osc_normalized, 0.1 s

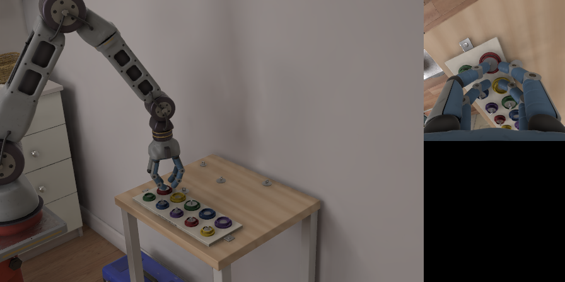R 724 -160 848, 1 0 -100, 92 -38 1, 13, tips 19 -15 146, 18 14 146, -18 15 146, -18 -15 146. Base. Camera -123 -1353 1634, 60 69 -41, 74 -67 -5

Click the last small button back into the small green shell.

[0.105, 0.031, 0.029, -0.001, -0.002, 0.079, 0.78, 0.000, 0.000, 0.000, 0.000, 0.000, 0.000, 0.000, 0.000, 0.000, 0.000, 0.000, 0.000, 0.000, 0.000, 0.000]
